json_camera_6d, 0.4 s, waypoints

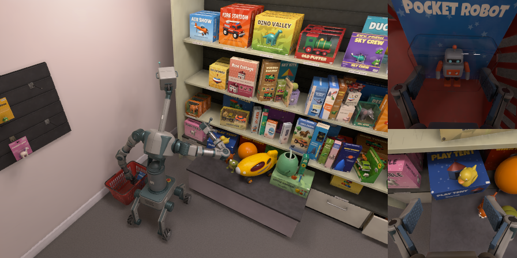R 179 9 2396, 42 15 90, 84 31 -44, 96. L -627 619 2725, 25 50 83, 85 30 -44, 87. Base. Camera 2153, 0 -81 -59
{"right": {"position": [0.179, 0.009, 2.396], "rotation": [0.347, -0.938, -0.001, 0.841, 0.312, -0.442], "gripper": 0.096}, "left": {"position": [-0.627, 0.619, 2.725], "rotation": [0.471, -0.812, 0.345, 0.845, 0.303, -0.441], "gripper": 0.087}, "base": [0.000, 0.000, 0.000]}

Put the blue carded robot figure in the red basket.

{"right": {"position": [0.179, 0.009, 2.397], "rotation": [0.347, -0.938, -0.001, 0.841, 0.311, -0.443], "gripper": 0.096}, "left": {"position": [-0.626, 0.626, 2.731], "rotation": [0.471, -0.811, 0.347, 0.845, 0.303, -0.440], "gripper": 0.085}, "base": [0.000, 0.000, 0.000]}
